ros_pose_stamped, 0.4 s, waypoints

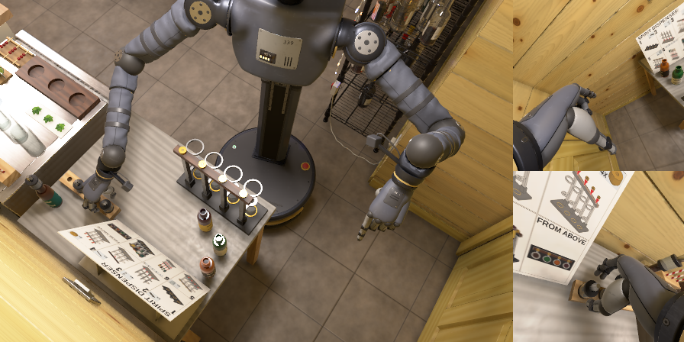R 562 -459 94, 0 0 -100, 82 -57 0, 49, tips 14 15 124, 24 79 125, 6 79 125, -10 40 66, -21 39 59. L 520 340 502, 0 0 -100, -97 26 0, 72, tips 15 12 123, 15 -106 124, 6 -44 74, -10 -40 66, -21 -39 60. Base. Camera 920 121 1463, -41 -8 -91, -27 96 4
right_pose: {position: {x: 0.5622, y: -0.4587, z: 0.0939}, orientation: {x: -0.885, y: -0.465, z: -0.001, w: 0.000}}
right_gripper: {position: 0.0494}
right_thumb: {thumb_x: 0.0144, thumb_y: 0.0146, thumb_z: 0.1245}
right_index: {index_x: 0.0239, index_y: 0.0787, index_z: 0.1254}
right_middle: {middle_x: 0.0064, middle_y: 0.0793, middle_z: 0.1252}
right_ring: {ring_x: -0.0098, ring_y: 0.0397, ring_z: 0.0663}
right_little: {little_x: -0.0212, little_y: 0.0393, little_z: 0.0594}
left_pose: {position: {x: 0.5205, y: 0.3399, z: 0.5019}, orientation: {x: 0.609, y: -0.793, z: 0.000, w: 0.000}}
left_gripper: {position: 0.0720}
left_thumb: {thumb_x: 0.0150, thumb_y: 0.0123, thumb_z: 0.1230}
left_index: {index_x: 0.0148, index_y: -0.1056, index_z: 0.1237}
left_middle: {middle_x: 0.0063, middle_y: -0.0437, middle_z: 0.0742}
left_ring: {ring_x: -0.0100, ring_y: -0.0400, ring_z: 0.0663}
left_little: {little_x: -0.0210, little_y: -0.0387, little_z: 0.0600}
base: {forward: 0.0000, left: 0.0000, turn_left: 0.000}

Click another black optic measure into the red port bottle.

right_pose: {position: {x: 0.5621, y: -0.4580, z: 0.0608}, orientation: {x: -0.886, y: -0.464, z: -0.002, w: -0.001}}
right_gripper: {position: 0.0495}
right_thumb: {thumb_x: 0.0146, thumb_y: 0.0148, thumb_z: 0.1245}
right_index: {index_x: 0.0239, index_y: 0.0789, index_z: 0.1254}
right_middle: {middle_x: 0.0065, middle_y: 0.0791, middle_z: 0.1252}
right_little: {little_x: -0.0213, little_y: 0.0388, little_z: 0.0588}
left_pose: {position: {x: 0.5206, y: 0.3399, z: 0.5018}, orientation: {x: 0.609, y: -0.793, z: 0.000, w: 0.001}}
left_gripper: {position: 0.0715}
left_thumb: {thumb_x: 0.0150, thumb_y: 0.0120, thumb_z: 0.1231}
left_index: {index_x: 0.0145, index_y: -0.1065, index_z: 0.1237}
left_middle: {middle_x: 0.0063, middle_y: -0.0438, middle_z: 0.0750}
left_ring: {ring_x: -0.0101, ring_y: -0.0400, ring_z: 0.0662}
left_little: {little_x: -0.0210, little_y: -0.0385, little_z: 0.0603}
base: {forward: 0.0001, left: 0.0000, turn_left: 0.000}
